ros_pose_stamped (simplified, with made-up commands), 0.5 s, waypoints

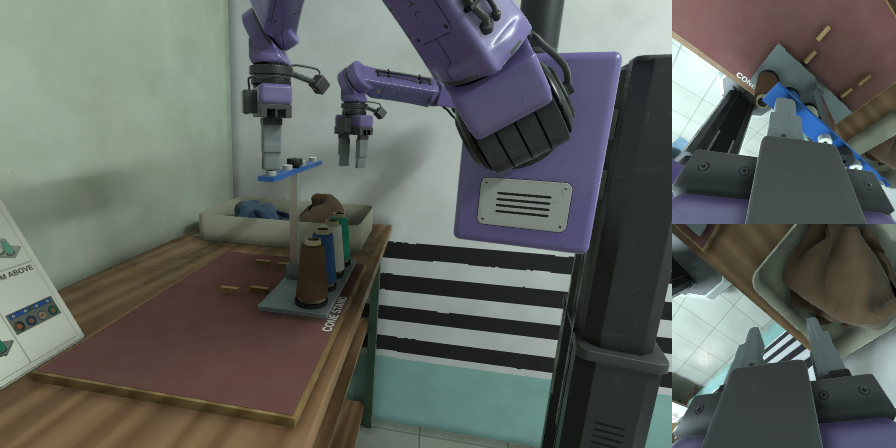R 454 -308 238, 0 0 -100, 91 -41 0, 50. L 434 141 272, 1 0 -100, 65 -76 0, 0. Base. Camera 62 762 341, 37 -90 -23, -92 -38 3
right_pose: {position: {x: 0.4543, y: -0.3076, z: 0.2379}, orientation: {x: 0.839, y: 0.544, z: 0.002, w: 0.000}}
right_gripper: {position: 0.0504}
left_pose: {position: {x: 0.4339, y: 0.1415, z: 0.2724}, orientation: {x: -0.938, y: -0.345, z: -0.004, w: 0.001}}
left_gripper: {position: 0.0000}
base: {forward: 0.0000, left: 0.0000, turn_left: 0.000}

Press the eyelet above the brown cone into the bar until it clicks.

right_pose: {position: {x: 0.4569, y: -0.3094, z: 0.2361}, orientation: {x: 0.839, y: 0.544, z: 0.001, w: -0.001}}
left_pose: {position: {x: 0.4356, y: 0.1355, z: 0.2843}, orientation: {x: -0.938, y: -0.345, z: 0.002, w: 0.001}}
left_gripper: {position: 0.0001}
base: {forward: 0.0000, left: 0.0000, turn_left: -0.001}
